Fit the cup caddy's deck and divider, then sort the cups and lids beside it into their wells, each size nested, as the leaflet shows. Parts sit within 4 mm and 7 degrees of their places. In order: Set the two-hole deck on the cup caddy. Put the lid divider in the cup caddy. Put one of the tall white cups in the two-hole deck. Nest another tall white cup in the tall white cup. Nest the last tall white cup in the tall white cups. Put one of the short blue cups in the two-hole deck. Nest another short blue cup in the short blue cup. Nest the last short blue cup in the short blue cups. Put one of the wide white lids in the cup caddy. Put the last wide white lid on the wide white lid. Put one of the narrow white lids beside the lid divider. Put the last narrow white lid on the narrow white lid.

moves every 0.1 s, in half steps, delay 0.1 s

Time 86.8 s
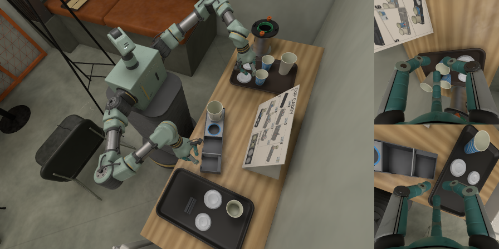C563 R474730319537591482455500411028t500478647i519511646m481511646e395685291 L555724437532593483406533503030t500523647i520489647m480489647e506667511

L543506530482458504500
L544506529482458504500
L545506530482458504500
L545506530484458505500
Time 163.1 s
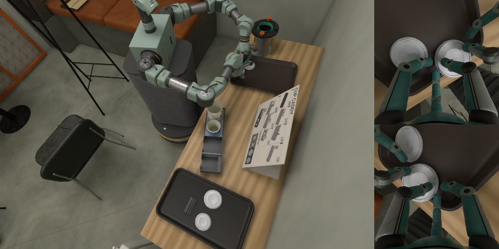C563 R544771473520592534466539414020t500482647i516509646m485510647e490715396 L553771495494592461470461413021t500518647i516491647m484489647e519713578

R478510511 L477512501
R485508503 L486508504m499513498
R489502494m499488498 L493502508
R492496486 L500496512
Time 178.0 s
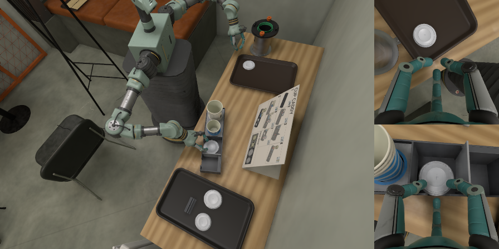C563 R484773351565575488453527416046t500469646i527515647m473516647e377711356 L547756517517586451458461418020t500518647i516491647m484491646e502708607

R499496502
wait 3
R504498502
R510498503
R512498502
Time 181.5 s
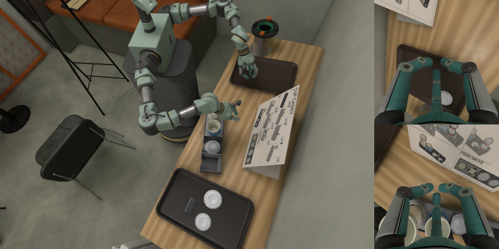C563 R531742379554583513472532410015t500483646i513508645m486508645e431692352 L558746445530590467408517464020t500518647i516491647m484491646e524691534

R605478571504486505500 L500492475503508495500
R605478571504486505500
R605478571504486505500
R603480570506488506500
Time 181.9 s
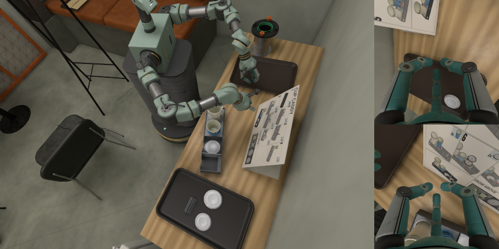C563 R553738393549585521479535409020t500482646i516509646m485509647e459688364 L559745439531589468407522471020t500518647i516491647m484491646e522690526

R595482564506488506500
R583484557505488503500
R563490544505488503500
R543494533505490503500
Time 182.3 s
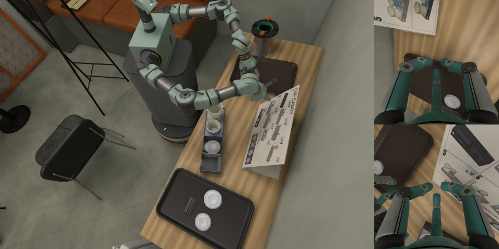C563 R569736403544585527484538409020t500482646i516509646m485509647e473688375 L559745439531589468407522471020t500518647i516491647m484491646e522690526

R522494519
R509496509
hold
hold
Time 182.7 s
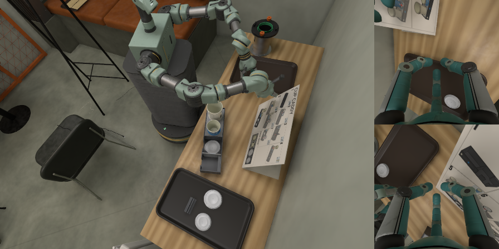C563 R575735408541585532488540409020t500482646i516509646m485509647e479688382 L559745439531589468407522471020t500518647i516491647m484491646e522690526

hold
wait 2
L500498504
L499498506
R494498503 L499498506
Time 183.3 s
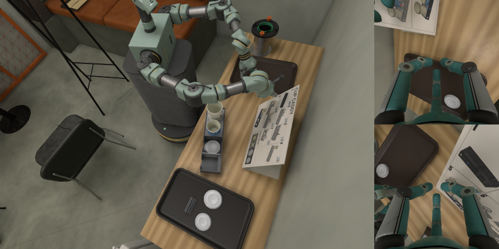C563 R575735407542585531488540409020t500482646i516509646m485509647e480688382 L559745439531589468407522471020t500518647i516491647m484491646e522690527

hold
R496496503
hold
hold
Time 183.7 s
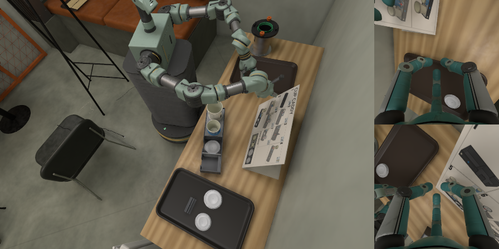C563 R575735407542585531488540409020t500482646i516509646m485509647e479688381 L559745439531589468407522471020t500518647i516491647m484491646e522690527

B500499500
B499495500
R496498503 B497489500
B495483500
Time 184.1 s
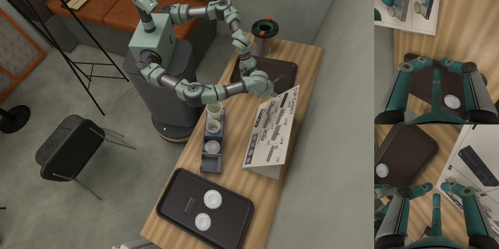C563 R574735406542585531488539409020t500482646i516509646m485509647e478688379 L559745438531589467407522471020t500518647i516491647m484491646e521690525

B494477500
B493471500
B491466500
B489461499
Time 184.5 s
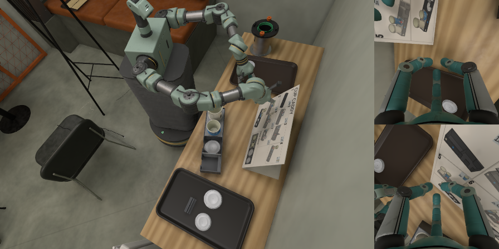C563 R569735397542585531488539409020t500482646i516509646m485509647e475688372 L554745428531589467407522471020t500518647i516491647m484491646e518690517

B488456499
B488451500
B487447500
B485443499
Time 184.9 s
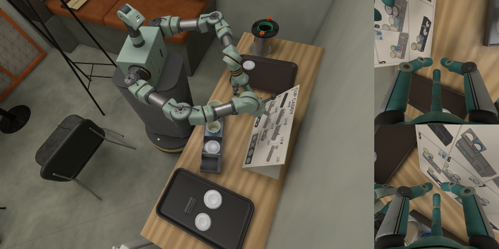C563 R559735376542585531488539409020t500482646i516509646m485509647e463688349 L543745407531589467407522471020t500518647i516491647m484491646e506690495

B484440499
B484437499
B484435499
B483434499
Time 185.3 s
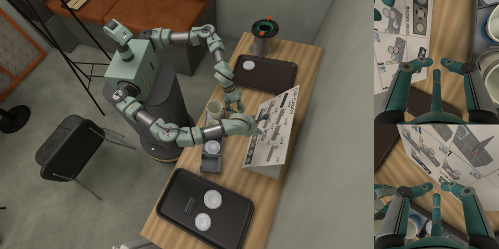C563 R547735353542585531487540409020t500482646i516509646m485509647e454688331 L532745385531589467407522471020t500518647i516491647m484491646e497690476

B483433500
B482433500
B482433499
B483433499
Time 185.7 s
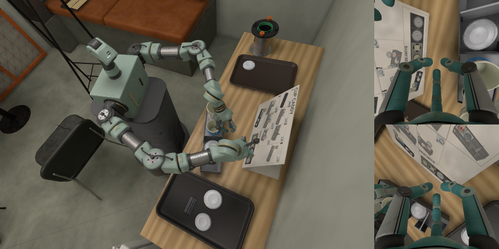C563 R534736326542585531487540409020t500482646i516509646m485509647e440688304 L519745358531589467407522471020t500518647i516491647m484491646e484690449

B483434499
B483436499
B484438499
B485441500
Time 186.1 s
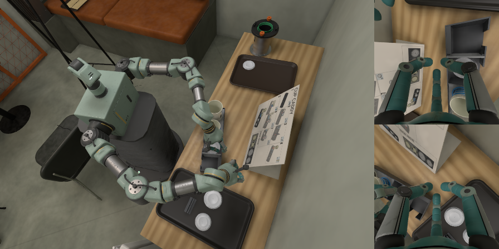C563 R520736300542585531487540409020t500482646i516509646m485509647e426688278 L505745331531589467407522472020t500518647i516491647m484491646e470690423

B486444500
B487448500
B488452499
B489457499
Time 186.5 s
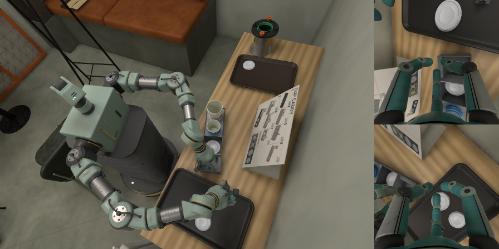C563 R509735278542585531487540409020t500482646i516509646m485509647e415688255 L494745310531589467407522472020t500518647i516491647m484491646e459690400

B490462500
B491468500
B493473500
B495478500
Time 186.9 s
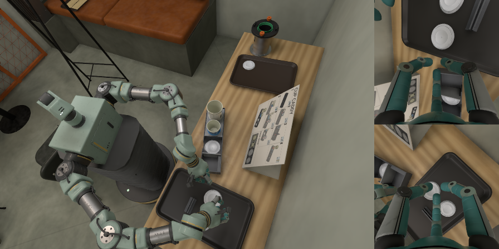C563 R501735262542585531487540409020t500482646i516509646m485509647e406688237 L486745294531589467407522472020t500518647i516491647m484491646e450690382

B496484500
B497491500
hold
hold
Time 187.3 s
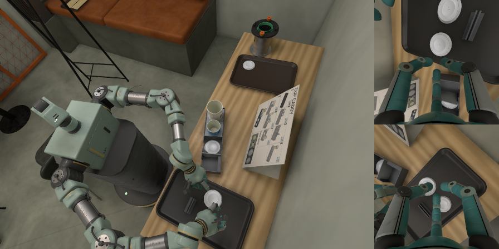C563 R499736258542585531487540409020t500482646i516509646m485509647e404688233 L484745289531589467407522472020t500518647i516491647m484491646e448690378

hold
hold
hold
hold
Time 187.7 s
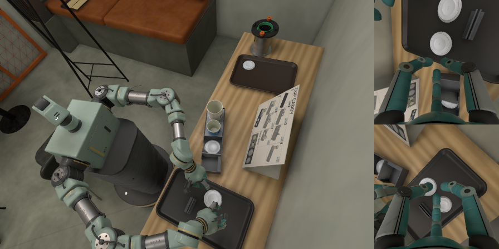C563 R499735258542585531487539409020t500482646i516509646m485509647e404688233 L484745290531589467407522472020t500518647i516491647m484491646e448690378

hold
hold
hold
hold
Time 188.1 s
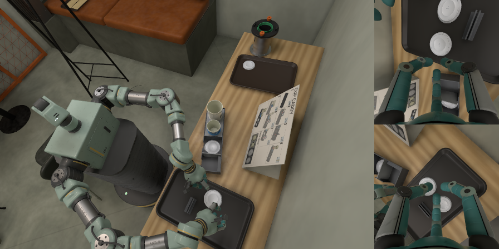C563 R499735258542585531487540409020t500482646i516509646m485509647e403688233 L484745290531589467407522472020t500518647i516491647m484491646e448690378

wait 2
R496502503 L498502504
R496516503e507522508 L498516504e500524496
R498534504e507542508 L498534504e500542496
R498550504e508556507 L498552504e500558496
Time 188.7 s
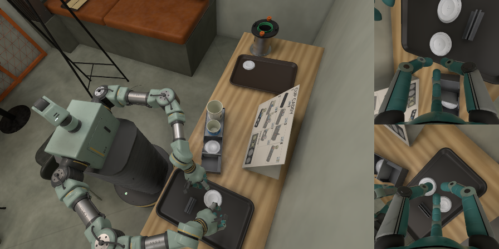C563 R499736258542585531487540409020t500482646i516509646m485509647e403689233 L484746290531589467407522472020t500518647i516491647m484491646e448691378

R498548504e508554507 L499550502e500554496
R496546503e506550506 L497546501e500550496
R496542503e506546506 L496540503e497548496
R496534503e507544508 L496532503e498544495
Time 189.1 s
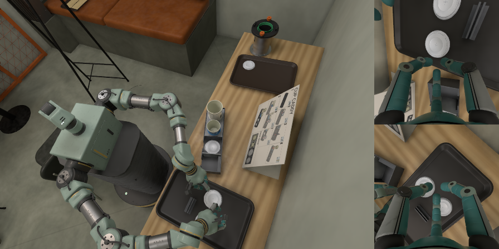C563 R499747258542585531487540409020t500482646i516509646m485509647e403700233 L484757290531589467407522472020t500518647i516491647m484491646e448702378

R496518503e508532511 L498520504e497532496
Le498518495
hold
hold
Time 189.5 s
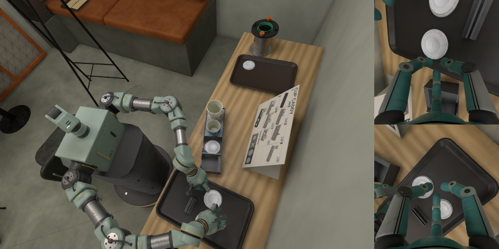C563 R499751258542585531487540409020t500482646i516509646m485509647e403703233 L484761290531589467407522472020t500518647i516491647m484491646e448705378

hold
hold
R500514500 L499508493
R500530496 L500518484
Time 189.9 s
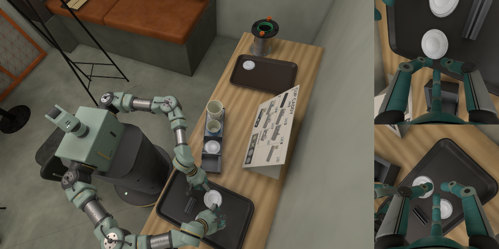C563 R499751258542585531487540409020t500482646i516509646m485509647e403703233 L484761290531589467407522472020t500518647i516491647m484491646e448705378

R500552491 L499534481
R502562488498498499500 L501542487
R501566489 L499542493
R501560494 L498534499
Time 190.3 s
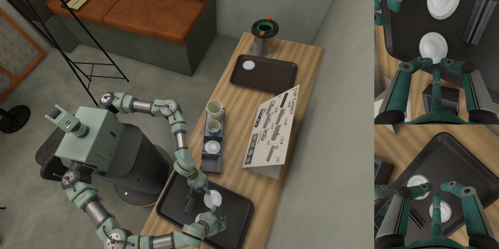C563 R499759256542585531487539409020t500482646i516509646m485509647e404708233 L484766287531589467407522472020t500518647i516491647m484491646e447709374

R498550499 L498520504
R497542501 L498508504
R496524503
hold
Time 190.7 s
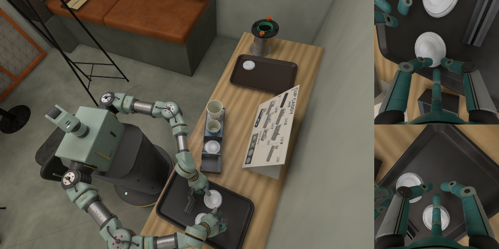C563 R500769255542585531488539409020t500482646i516509646m485509647e404714233 L484771286531589467407522472020t500518647i516491647m484491646e447712374

hold
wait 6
L497496501
hold
hold
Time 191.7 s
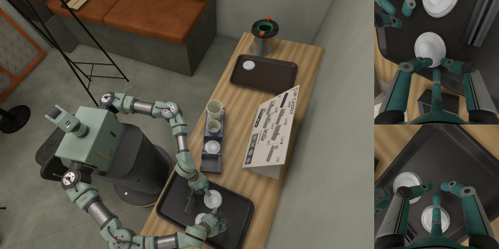C563 R500771255542585531488539409020t500482646i516509646m485509647e404715233 L484771286531589467407522472020t500518647i516491647m484491646e447712374

hold
L498508504501500498500
L498520504
L498528504
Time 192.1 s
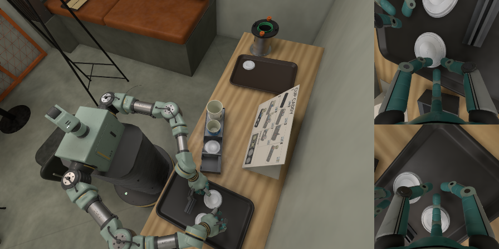C563 R500771255542585531488539409020t500482646i516509646m485509647e404715233 L484773286532589468407523472020t500518647i516491647m484491646e447713373

L501524503
L504516500
L507508495
L511504488
